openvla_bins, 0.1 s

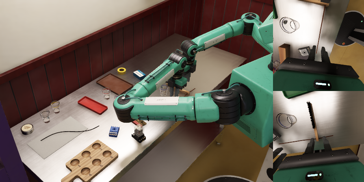R 278 -57 1670, 1 80 59, 66 -45 60, 30. L 198 22 1560, 0 80 60, 75 40 -53, 20. Base. Camera 1038, 0 -80 -60

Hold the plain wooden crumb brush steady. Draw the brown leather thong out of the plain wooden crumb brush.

127 135 132 129 128 128 70 127 136 131 128 128 128 46 128 128 128
